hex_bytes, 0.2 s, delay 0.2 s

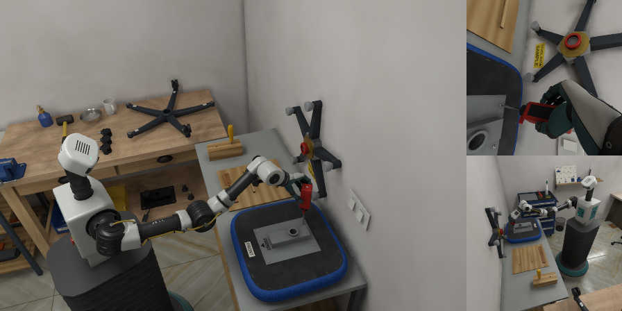R 207 1105 1050, 52 81 -29, 43 5 90, 36, tips 10 17 124, 21 68 124, 4 70 124, -12 70 121, -27 70 109. Base. Camera 1337, -4 64 77, 100 7 0

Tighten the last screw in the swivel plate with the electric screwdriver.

7F97E87E97527FD71EC81800800800800800800800800800800800800800800800800800800
